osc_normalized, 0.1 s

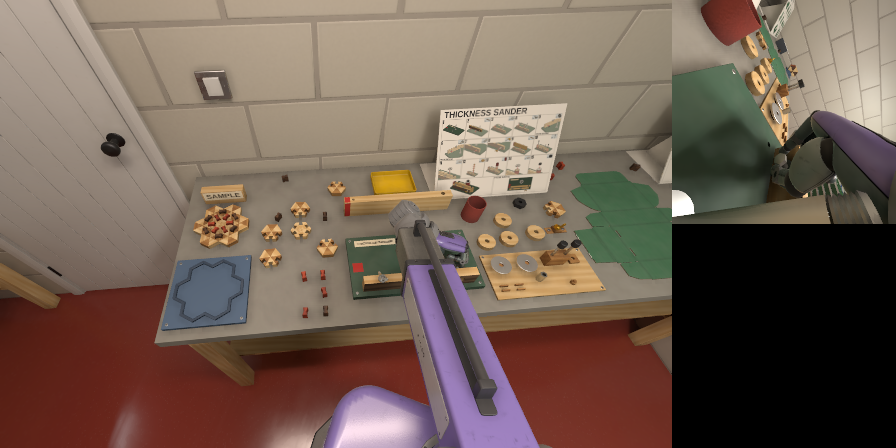R 561 20 45, -33 -42 -85, 40 -87 27, 1, tips 15 33 122, 15 65 123, 7 34 76, -8 30 70, -17 31 61. Base. Camera 26 197 829, 57 20 -80, 33 -94 0

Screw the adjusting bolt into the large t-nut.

[0.001, -0.005, 0.000, 0.253, 0.160, 0.000, 0.92, 0.000, -0.012, 0.000, -0.001, 0.009, 0.001, 0.000, 0.000, 0.000, 0.000, 0.000, 0.000, 0.000, 0.000, 0.000, 0.000, 0.000, 0.000]
